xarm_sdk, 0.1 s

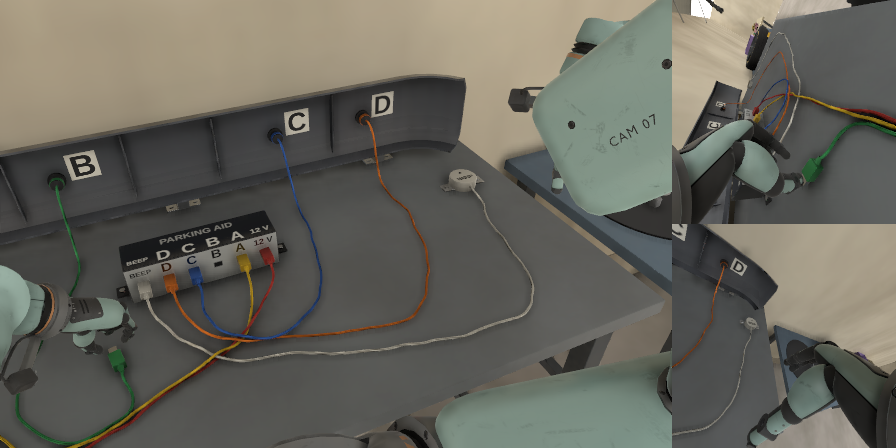R 448 -151 254, 0 0 -100, 84 -54 0, 81, tips 13 -10 103, 18 89 104, 3 90 105. L 467 463 50, 29 12 -95, -38 93 0, 13, tips 13 -22 104, 13 -58 105, 5 -36 62. Camera -77 255 619, 78 -16 -60, -21 -98 -2
right.set_servo_cartesian([448.0, -151.2, 254.0, -179.9, 0.3, 57.2])
right.set_gripper_position(850)
right.move_thumb(12.6, -10.3, 103.3)
right.move_index(17.8, 89.0, 104.3)
right.move_middle(3.4, 89.6, 105.3)
left.set_servo_cartesian([467.2, 463.2, 50.0, -179.9, 18.1, -157.8])
left.set_gripper_position(135)
left.move_thumb(12.5, -21.6, 104.4)
left.move_index(12.8, -57.5, 105.2)
left.move_middle(5.3, -36.4, 62.5)

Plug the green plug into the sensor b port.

right.set_servo_cartesian([448.2, -151.3, 254.0, -179.8, 0.3, 57.2])
left.set_servo_cartesian([467.5, 463.0, 46.5, -179.9, 18.1, -157.8])
left.set_gripper_position(137)
left.move_thumb(12.6, -20.9, 104.5)
left.move_index(12.8, -57.3, 105.1)
left.move_middle(5.3, -36.5, 62.7)
